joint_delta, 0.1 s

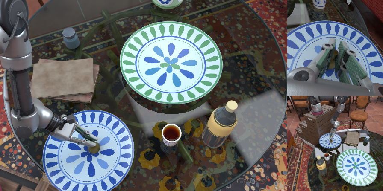R joints -7 76 134 -110 56 37, 596 -210 95, 6 -78 -63, -100 -7 0, 11. Camera 327 -534 1104, 46 17 -87, 34 -94 -1

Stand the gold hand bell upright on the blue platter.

R499504497500500502489
